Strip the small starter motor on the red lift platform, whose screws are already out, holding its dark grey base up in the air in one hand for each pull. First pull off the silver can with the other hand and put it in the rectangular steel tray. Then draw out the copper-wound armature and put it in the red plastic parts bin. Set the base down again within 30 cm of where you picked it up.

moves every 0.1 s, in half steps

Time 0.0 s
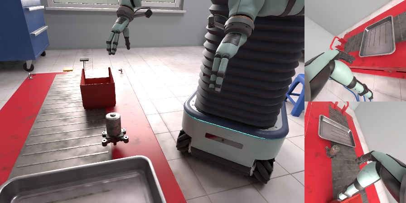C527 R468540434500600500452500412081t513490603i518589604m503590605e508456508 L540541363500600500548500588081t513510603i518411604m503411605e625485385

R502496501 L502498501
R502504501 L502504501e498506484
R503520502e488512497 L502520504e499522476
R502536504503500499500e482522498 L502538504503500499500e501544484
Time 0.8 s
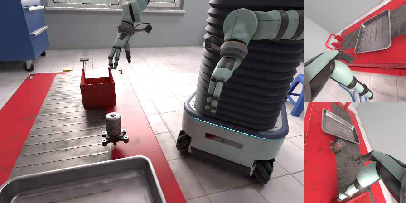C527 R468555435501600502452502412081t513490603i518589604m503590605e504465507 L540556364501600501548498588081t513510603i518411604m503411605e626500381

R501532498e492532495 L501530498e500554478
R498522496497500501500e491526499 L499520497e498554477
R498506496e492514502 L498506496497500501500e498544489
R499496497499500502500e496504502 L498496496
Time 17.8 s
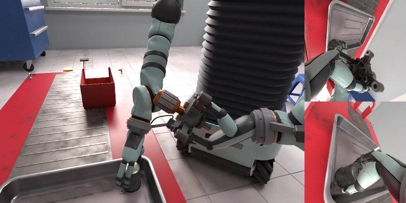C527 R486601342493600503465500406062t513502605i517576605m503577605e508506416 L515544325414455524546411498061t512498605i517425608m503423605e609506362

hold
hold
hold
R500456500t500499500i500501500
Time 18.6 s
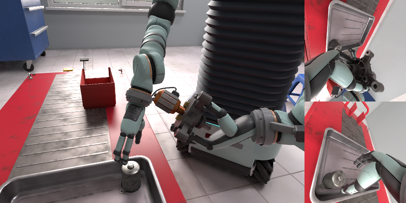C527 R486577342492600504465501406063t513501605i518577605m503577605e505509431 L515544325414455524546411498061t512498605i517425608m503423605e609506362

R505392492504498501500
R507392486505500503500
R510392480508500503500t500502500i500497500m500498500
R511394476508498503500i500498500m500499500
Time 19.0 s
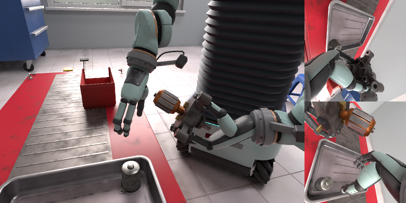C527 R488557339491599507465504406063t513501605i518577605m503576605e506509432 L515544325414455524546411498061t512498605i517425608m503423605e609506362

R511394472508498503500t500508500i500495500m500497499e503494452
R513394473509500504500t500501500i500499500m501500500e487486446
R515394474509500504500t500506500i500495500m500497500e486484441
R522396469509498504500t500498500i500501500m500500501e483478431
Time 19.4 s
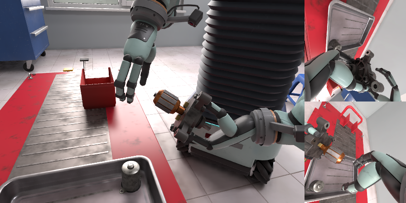C527 R491532333488598514466509406053t513507605i517572605m503574605e505507422 L515544325414455524546411498061t512497605i517425608m503423605e609506362

R532406466509498504500e481472427
R550438464508498503500m500501500e495474435
R568474466506500502500e503480447
R565500473503500502500e498484463
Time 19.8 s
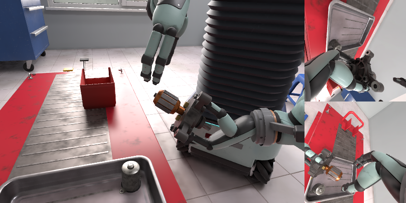C527 R501522327485597518467513407057t513504605i517574605m503574606e504502409 L515544325414455524546411498061t512497605i517425608m503423605e609506362

R549514484502500501500e493488478
R526510493e493492488
hold
hold
hold
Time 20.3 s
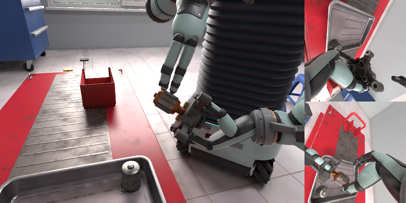C527 R508525324485597519467513407058t513504605i517574605m503575605e504501406 L515544325414455524546411498061t512497605i517425608m503423605e609506362

hold
hold
R502498501
hold
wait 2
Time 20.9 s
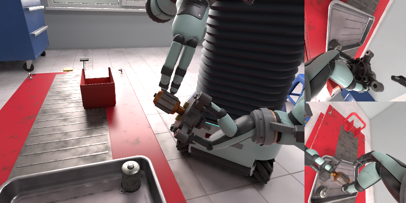C527 R508525324485597519467513407058t513504605i517574605m503575605e504501406 L515544325414455524546411498061t512497605i517425608m503423605e609506362

R496518507501498498500
R492540512499498497500
R494546513499498497500
R495542511t500502500i500497500m500497500
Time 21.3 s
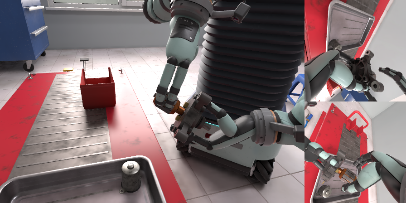C527 R506534326486597519468514406057t513504605i517574605m503575605e501502410 L515544325414455524546411498061t512497605i517425608m503423605e609506362

R496532509i500498500m500499500
R497522508t500513499i500492500m500496499
R499510504t500503500i500498500m500497500
Rt500509500i500493500m500495500
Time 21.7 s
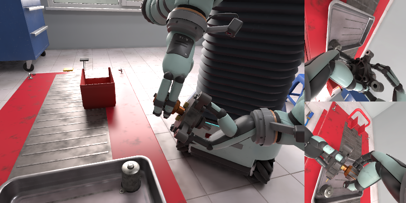C527 R506538327486597519468514406046t513511605i517569605m503571605e500502412 L515544325414455524546411498061t512497605i517425608m503423605e609506362

Rt500497500i500502500m500499500 Li499515500m502515499
Rt500501500i500498500m500498500
Rt500504500i500495500m500495500
Rt500504500i500495500
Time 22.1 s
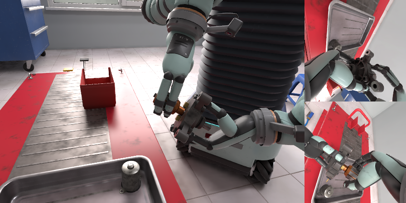C527 R506538327486597519468514406039t513514605i517565605m503566605e500502412 L515544325414455524546411498061t512497605i517424608m503423605e609506362

Rt500504500i500495500m500495500
Rt500504500i500495500m500495500
Rt500504500i500495500m500495500
Rt500504500i500499500m500495500
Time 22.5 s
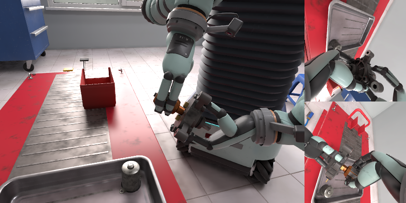C527 R506538327486597519468514406030t513518605i517561606m503561605e500502412 L515544325414455524546411498061t512497605i517425608m503423605e609506362

Rt499500500i500501500m500498500
Rt500511497i500491498m500497499
Rt502523493i500483495m500493497
Rt503531488i500479493m500490496
Rt503529489
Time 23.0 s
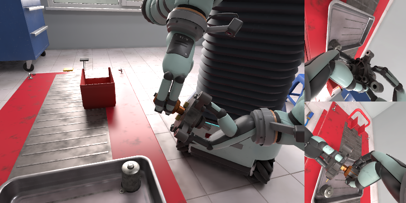C527 R506538327486597519468514406027t513520604i518559605m503560605e500502412 L515544325414455524546411498061t512497605i517425608m503423605e609506362

Rt503529489i499479493m501489497
hold
Rm500489496 Lt504460492i499515500
R499496502
R492492505
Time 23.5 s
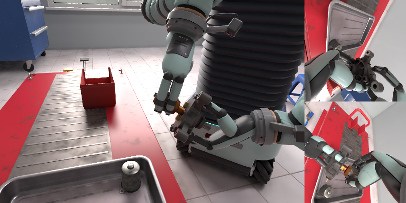C527 R505538327486597519468514406026t513520604i519559605m503559605e500502412 L515544325414455524546411498061t512497605i517424608m503423605e609506362

R484488506
R477486509
R473484509
R478484507
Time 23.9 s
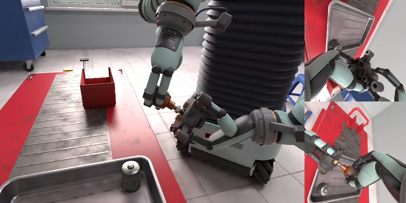C527 R501536329486597519468514406026t514520604i519559605m503559605e498502414 L515544325414455524546411498061t513497605i517425608m503423606e609506362

R487486506e484494502
R492490505
hold
hold
hold
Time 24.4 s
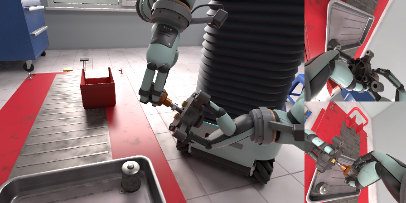C527 R500535329487597519469514406026t515520604i519559605m503559605e496501414 L514544326414455524546411498061t513497605i517425608m503423606e609506362

R508480498503500517500
R518470498507502529500
R514482512499514516500
R504502527486522496500
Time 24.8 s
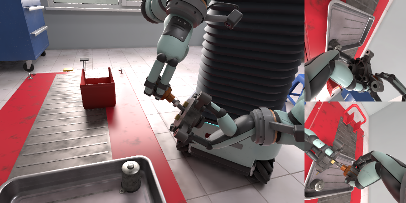C527 R501532330476595521463511408026t515520604i519559605m503559605e500502412 L515544325414455524546411498061t513497605i517425608m503423606e609506362

R494518524483516479500
R482526512486502470500
R480524494495486471500t500529489m501490497
R481516478503474478500
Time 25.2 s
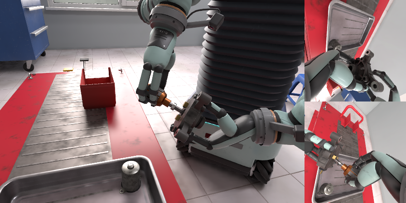C527 R499538332495599514462511408026t515520604i518559605m503559605e496503419 L515544325414455524546411498061t512497605i517424608m503423606e609506362

R488498468512470493500
R498482467516472508500
R510470478514482523500e497478450
R518464490508494532500
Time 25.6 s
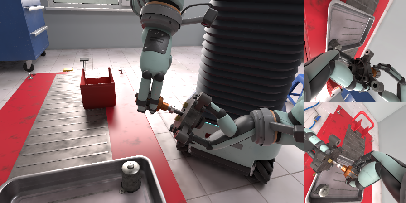C527 R498536326487597522479519404026t512520604i519559605m504560605e492498410 L515544325414455524546411498061t513497605i517425608m504423606e609506362

R523468508502510530500
R519478522495522523500
R503498521489516498500
R488516514489506476500
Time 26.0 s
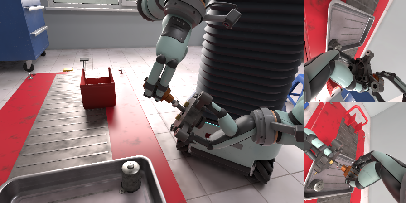C527 R501533328478595521468513406026t513520604i519559605m503559605e496500411 L515544325414455524546411498061t512497605i517425608m504423606e609506362

R488512507493502481500
R496502502
hold
hold
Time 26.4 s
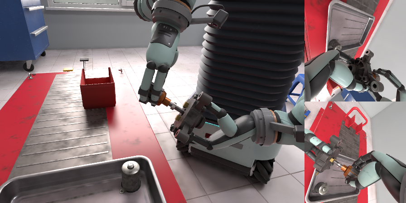C527 R499535329486597519468513406026t513520604i519559605m503559605e494501414 L515544325414455524546411498061t513497605i517425608m504423606e609506362

R477484509
R453472517
R436466528
R429468539501504498500e456486534
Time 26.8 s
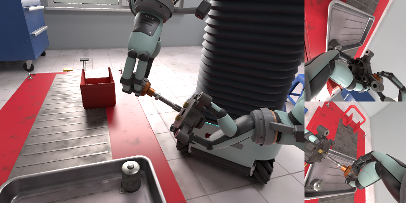C527 R490531332486597519468513406026t513520604i519559605m503560605e490499417 L515544325414455524546411498061t513497605i517425608m504423606e609506362

R440482559499518497500
R454498577497530498500
R464510589497536498500t504529489i498479493
R469516592498538496500
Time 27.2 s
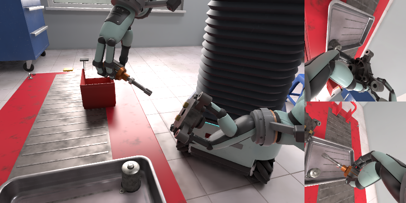C527 R479530347492598519451513414026t513520604i518559605m503559605e486501432 L515544325414455524546411498061t513497605i517425608m504423606e609506362

R470518593498540496500
R472516594497538498500 L501494503
R471516596497538498500e516502578 L500492507503502499500
R469516595498538496500 L500490514504506501500
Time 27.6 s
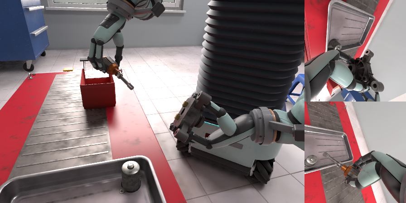C527 R471535368501599517429512431026t514520604i517559605m503559605e490503450 L514544326414455524546411497061t513497605i517425608m504423606e609506362

R470516593498538496500 L498488518507508500500
R470518593497538498500 L497484519509510501500
R469518595497538498500 L497484522509510501500
R472516594497538498500 L497486522507510500500
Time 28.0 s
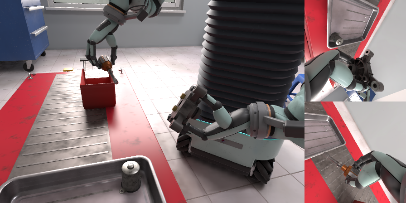C527 R463539388508599513412513454026t514520604i517559605m503559605e495501466 L514542330416453527546412488061t513497605i517425608m504423606e609506362

R472516594498538496500e525486557 L497486522509510501500
R470516593498538496500e524482551 L496486521509510501500
R470516593497538498500e529484547 L496486521509510501500
R472514594497538498500e529484543 L497486522509510501500
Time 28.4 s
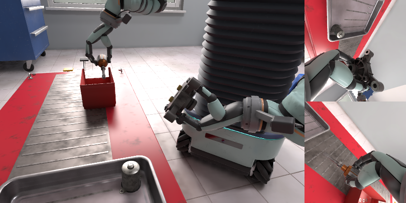C527 R456544408514599506403515481026t514520604i517559605m503559605e501497480 L512539335419450530545413479061t513497605i517425608m504423606e608506362

R472514594498538496500e525484538 L497488522509510501500
R470514593497536498500 L497484519509510501500
R470516593497536498500 L497486522509512501500
R472516594497538498500 L497486522506512502500
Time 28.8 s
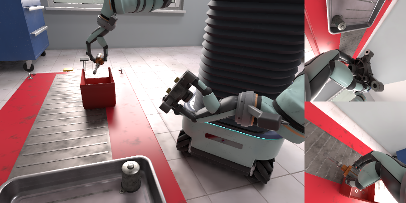C527 R449548428518598499402518508026t514520604i517559605m503559605e507493489 L511537340421448533543415469061t513497605i517425608m504423606e607505362

R472516594497538498500 L497486519507510500500
R470514593499538497500 L496486521509510501500
R470514593498536496500 L497486522509510501500
R471516591497536498500 L497486522509510501500
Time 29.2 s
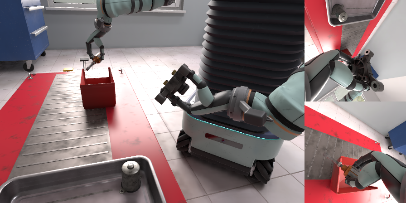C527 R441553448520598491409522535026t514520604i517559605m503559605e510491493 L510535344424445536541418460061t513497605i517425608m504423606e606505361

R476522585497538498500 L497486522509510501500
R480532575497536498500t502529489m501489496 L497486522509510501500
R484556557498524499500e486508488 L497486522509510501500
R489580538500510500500 L496486521509510501500
